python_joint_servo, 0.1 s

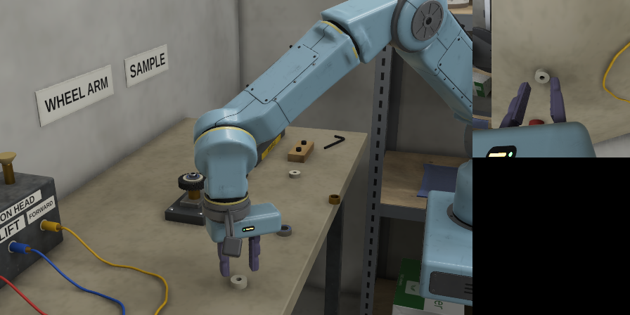R joints -55 46 -11 81 -7 63 77, 456 452 887, 0 1 -100, 80 61 1, 34. Torso joints 467. Camera 190 1119 1337, 33 -87 -36, -94 -34 -3
arm.servo_j([-0.965, 0.796, -0.195, 1.410, -0.126, 1.107, 1.346])
arm.gripper.move(0.034)
torso.move(0.467)

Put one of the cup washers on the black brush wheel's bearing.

arm.servo_j([-0.964, 0.808, -0.193, 1.417, -0.117, 1.085, 1.351])
